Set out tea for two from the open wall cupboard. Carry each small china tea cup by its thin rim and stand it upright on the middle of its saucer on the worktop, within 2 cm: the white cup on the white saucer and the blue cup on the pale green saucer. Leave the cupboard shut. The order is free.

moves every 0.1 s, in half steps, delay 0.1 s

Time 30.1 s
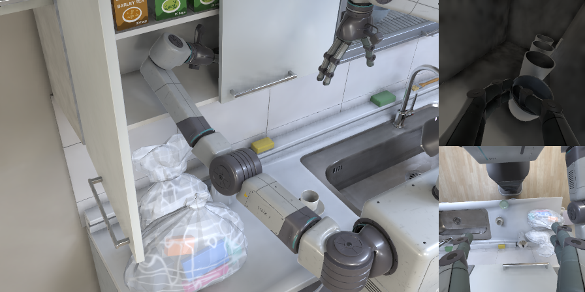C540 R581664527500600500414500449126t500425646i512574647m488574647e669643524 L505698597561547564577486438000t500509645i512495646m488493646e514715489

hold
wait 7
L504496497
L504492497502500500500
L506486497
L505480495506500497500
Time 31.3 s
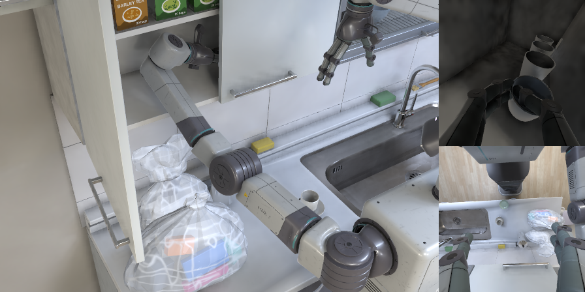C540 R581664527500600500414500449126t500425646i512574647m488574647e670643524 L505698597561546564577486438000t500509645i512495646m488493647e514715489

L505478495507500495500
L503486495505500495500
L504492497t500486493i500510495m500512494
hold
hold
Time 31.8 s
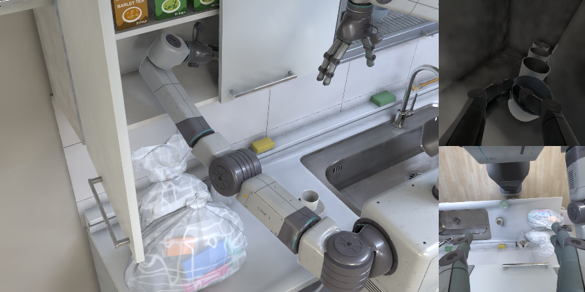C540 R581664527500600500414500449126t500425646i512574647m488574647e670643524 L505695597562542566576486437000t500509645i512495646m488493646e514715489

Lm500512495
hold
L508498497
hold
hold
hold
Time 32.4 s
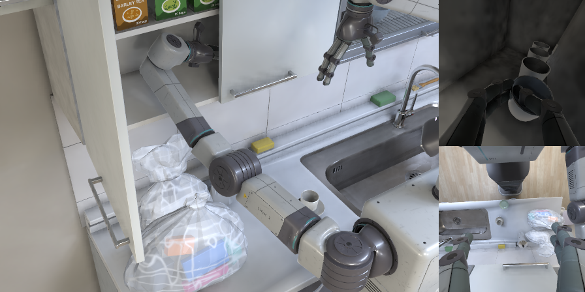C540 R581664527500600500414500449126t500425646i512574647m488574647e670643524 L505695597562542566576486437000t500509645i512496646m488493647e514715489

L486494486500494500500
L468492472500488500500
L450492461500484500500
L442490452500480498500e474530477
L441490446500478498500
